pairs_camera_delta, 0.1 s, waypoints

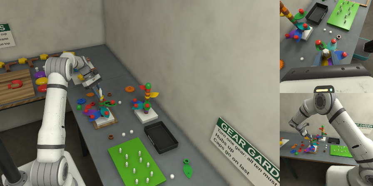R -240 14 1308, 46 84 27, -53 51 -67, 28. Base. Camera 1037, 4 -78 -62

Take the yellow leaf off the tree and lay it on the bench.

position x=+2 y=-30 z=-24 rotation rx=+0.3 ry=-0.4 rz=-0.2 grip=-28 | base forward=+0 left=+0 turn_left=+0.0
